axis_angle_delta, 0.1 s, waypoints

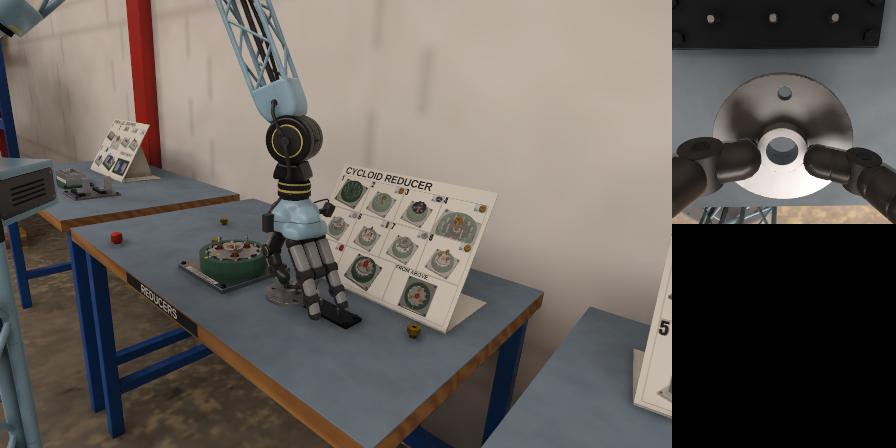R 153 -538 84, 0 -1 -100, -77 -64 1, 27, tips 0 -27 159, 30 104 173, 0 23 161, -30 98 175. Camera -581 -553 432, 95 -8 -29, -7 -100 5

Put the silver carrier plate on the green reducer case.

position: 11.2 6.4 2.9; rotation: 0.27 -0.16 -0.95 1.9; gripper: 1.3; thumb: 0.0 1.8 -1.1; index: 0.0 0.4 -0.3; middle: 0.0 -2.8 -1.7; ring: 0.0 0.0 0.0
